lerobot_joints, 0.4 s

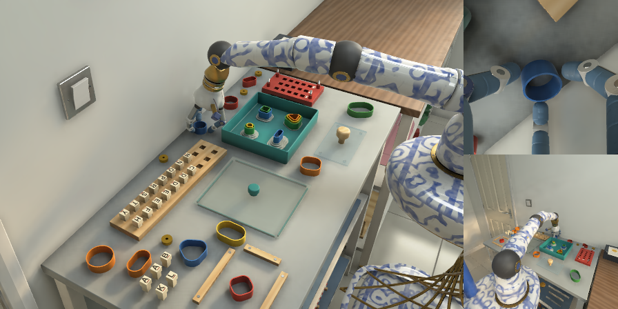R joints -18 74 -27 36 30 59 -12, 764 127 22, 26 4 -97, 94 23 26, 48, tips 0 -31 146, 28 16 147, -28 16 146. Torso joints 561. Base. Camera 129 1099 864, 37 -68 -64, -87 -49 2
{"j1.pos": -18.3, "j2.pos": 74.0, "j3.pos": -27.4, "j4.pos": 35.8, "j5.pos": 29.6, "j6.pos": 59.1, "j7.pos": -12.2, "grip.pos": 34, "thumb_x.pos": 0.0, "thumb_y.pos": -31.2, "thumb_z.pos": 146.2, "index_x.pos": 28.1, "index_y.pos": 15.9, "index_z.pos": 146.7, "middle_x.pos": -27.8, "middle_y.pos": 15.9, "middle_z.pos": 146.1, "t1.pos": 560.7, "forward.pos": 0.0, "left.pos": 0.0, "turn_left.pos": 0.0}

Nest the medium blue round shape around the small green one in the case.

{"j1.pos": -18.3, "j2.pos": 74.1, "j3.pos": -27.4, "j4.pos": 35.8, "j5.pos": 29.6, "j6.pos": 58.8, "j7.pos": -12.2, "grip.pos": 16, "thumb_x.pos": 0.0, "thumb_y.pos": -24.2, "thumb_z.pos": 147.0, "index_x.pos": 20.5, "index_y.pos": 11.5, "index_z.pos": 146.7, "middle_x.pos": -21.6, "middle_y.pos": 12.6, "middle_z.pos": 146.8, "t1.pos": 560.6, "forward.pos": 0.0, "left.pos": 0.0, "turn_left.pos": 0.0}
